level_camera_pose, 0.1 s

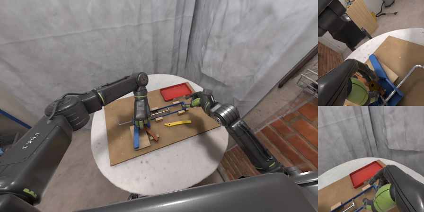R 138 475 397, -68 66 32, 43 1 90, 22, tips 15 21 124, 16 73 125, 7 44 74, -10 40 66, -21 39 60. L -96 555 326, 0 100 1, -7 -1 100, 27, tips 15 -25 124, 24 -67 126, 6 -68 126, -10 -40 66, -21 -39 60. Base. Head -9 52. Camera 625, 0 79 61, 100 0 0
R535619349432566532543501590022t500500500i500500500m500500500r500500500l500500500 L476639331500600501493499600027t500500500i500500500m500500500r500500500l500500500 B500500500 E500500

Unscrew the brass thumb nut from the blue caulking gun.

R535619349432567532543501590022t500499500m500499500 L476640331500600501493499600007t500496500i500506500m500504500 E499500
